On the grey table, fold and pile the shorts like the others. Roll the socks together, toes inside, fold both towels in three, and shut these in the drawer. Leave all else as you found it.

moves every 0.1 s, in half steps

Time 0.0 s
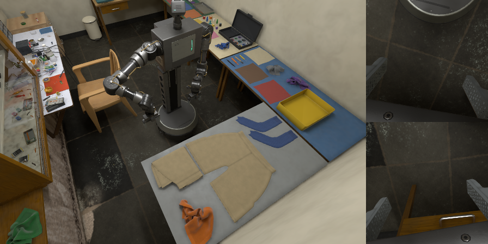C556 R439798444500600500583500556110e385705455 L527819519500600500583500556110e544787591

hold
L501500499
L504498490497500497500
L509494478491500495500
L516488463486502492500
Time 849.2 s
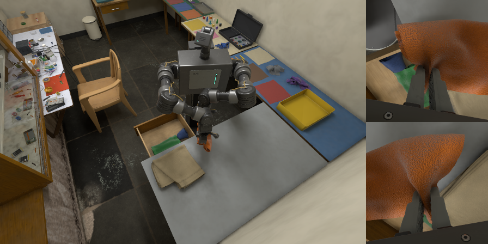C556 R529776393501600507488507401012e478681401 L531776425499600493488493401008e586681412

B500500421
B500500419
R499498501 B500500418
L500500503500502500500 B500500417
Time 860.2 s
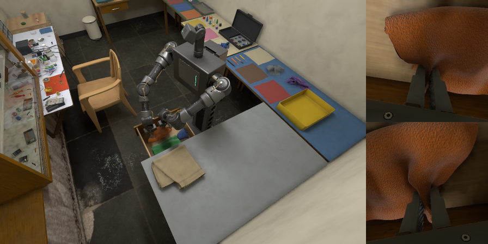C556 R428857456497598518413507451011e424745487 L454856473486598512413493451007e489753420

L500504500
hold
hold
hold
R491500495500500500540 L507500504500500500540
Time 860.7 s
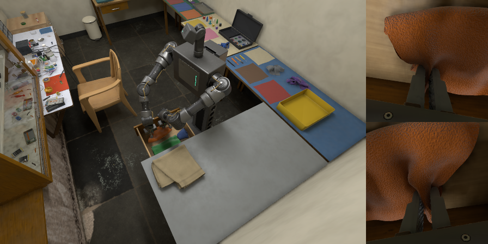C556 R428857456497598518413507451011e424746487 L454857473485598512413493451007e489753420

R481500491500500500540 L514500508500500500540
R478498488500500500540 L519498509500500500540
R481498488500500500540 L517496508500500500527
R484496491500500500529 L514496508
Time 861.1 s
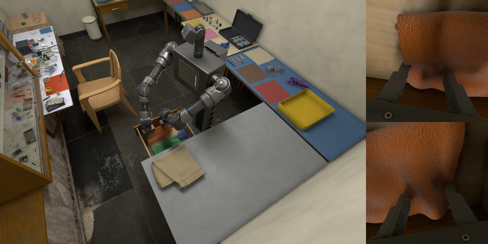C556 R424857454497598518413507451051e426746486 L457856475485598512413493451050e490754420

R484494493 L513496510
R486490492 L510490507
R487486493 L509486505
L506490503
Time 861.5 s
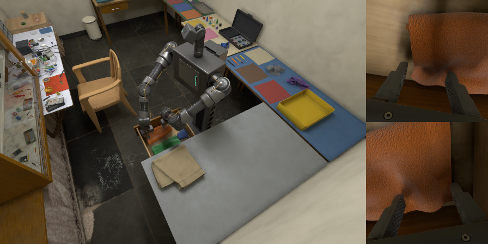C556 R421855452497598518413507451066e426745485 L460854476485598512413493451055e490754419

hold
R500498500
hold
hold
hold
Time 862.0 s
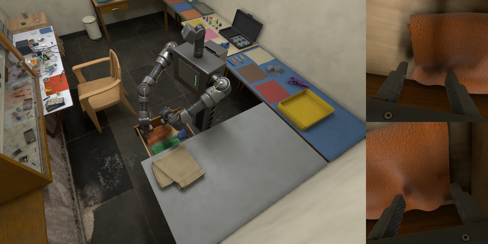C556 R421854452497598518413507451066e426744485 L460854476485598512413493451055e490753419

R501492501 L500490500
R503482500 L501480499
R503470497 L503470497
R504462496 L504462496
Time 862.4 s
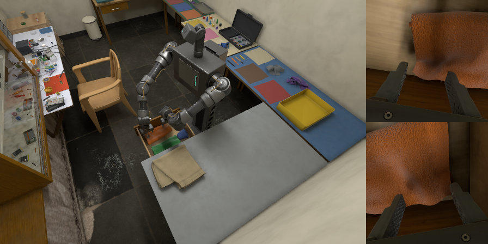C556 R421850452497598518413507451066e423742485 L460850476485598512413493451055e490752417

R505456494499500501500 L504458493500502497500
R508456494497500500500 L504458490498500496500
R507458493494502500500 L507458490497500494500
R508458491494502500500 L507458490496500493500
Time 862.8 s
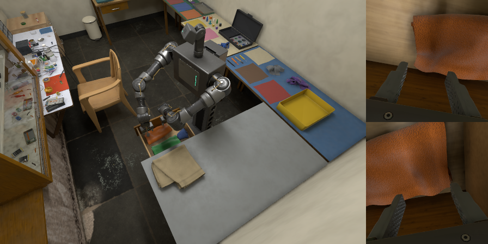C556 R423842451497599516413505451066e418735486 L461842474487599511413494451055e488746415

R508458491494500500500 L508458488496500493500
R508458491494500500500 L510458487497500494500
R510460490494500500500 L511460486497500494500
R508460488493500502500 L511460486496500493500
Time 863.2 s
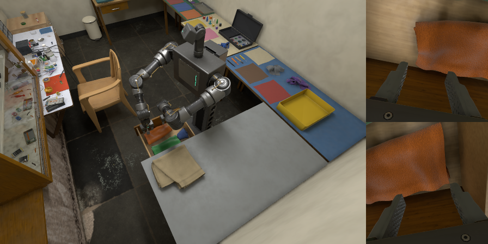C556 R425833449496599511413502451066e414729488 L463833472492599508413497451055e486741413

R511460488492500500500 L511460486496500493500e488464492
R510460487 L512462484498500493500e490464493
R508468491496500499500 L509468484497500494500
R508476491497500500500 L508476488498500496500
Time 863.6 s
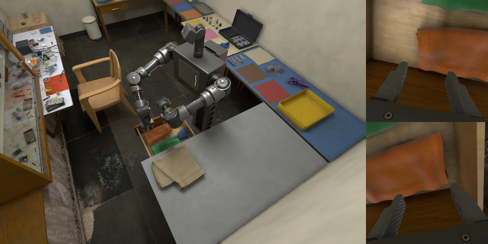C556 R426826447496600507413500451066e411724489 L465826468496600506413500451055e485734411

R504488496497500500500
R501496499 L501496499
hold
hold
hold
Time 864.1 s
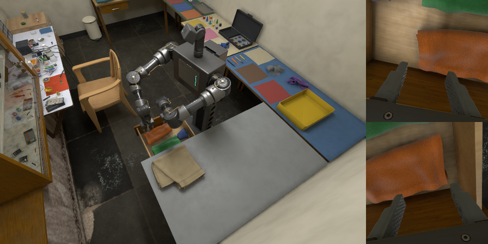C556 R427825446496600506413500451066e411723489 L465825468497600506413500451055e484733410

R500484506498504496481 L506498503500496500500
R499466513497510492500 L510496504500490500500
R496448521495516485500 L514496508500484500500
R495442528495520482500 L517496508500480500500
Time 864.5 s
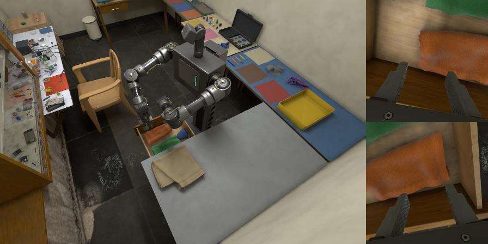C556 R427819448502600505410504456047e406719494 L467824469496600506416500446055e485733410

R495452534492524479500 L517496508500478500500
R497470535492524479500 L516496507500480500500
R496484540494524478500 L514498505500484500500e497496503
R493490543494524478500 L513498504500488500500e493490507
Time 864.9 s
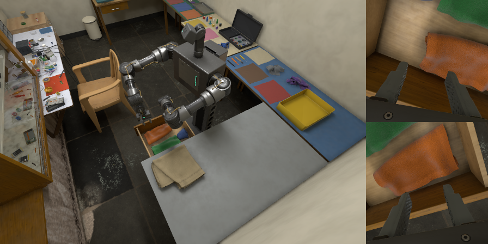C556 R425812456516599498406515471047e396718509 L470823470496600506424500435055e485734411

R493494545492524479500 L510498504500490500500e492486509
R493496548492524479500 L510498504500490500500e493488507
R494496550492524479500 L509498503500490500500e495490506
R493496551492524479500 L509500503500490500500e499500501
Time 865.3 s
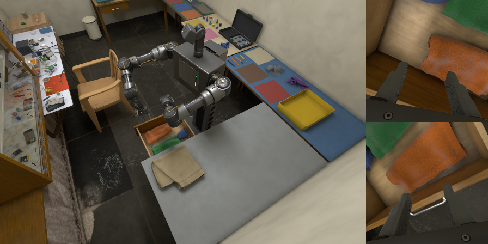C556 R424811465530595489405528486047e389721527 L472823471495600505429500429055e483731412

R494496550492522479500 L509500503500488500500
R493496548494522478500 L509500503500488500500
R496496545494524478500 L509498503500490500500
R496498545492524479500 L509498503500490500500
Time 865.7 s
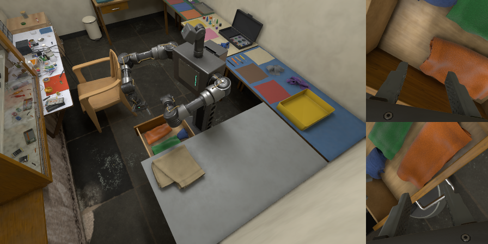C556 R422810475541589479409542500047e386724546 L474823471495600505435500424055e483732412

R499500545492524479500 L509498503500490500500
R499504545492522479500 L507500504500490500500
R497510547492524479500 L507500504500490500500
R497514547492524479500 L507498504500490500500
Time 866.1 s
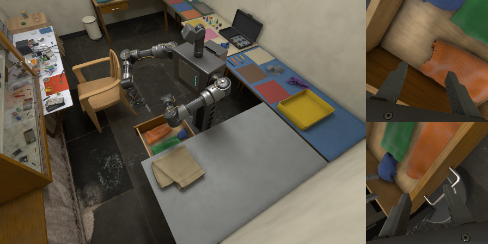C556 R422810483548582469416553510047e387728563 L475823472494600504440500420055e483733412

R497516547492524479500 L509498503500490500500
R500518544492522479500 L509498503500490500500
R501522542492524479500 L509500503500492500500e495494509
R503524538492524479500 L507500504500492500500e490486510
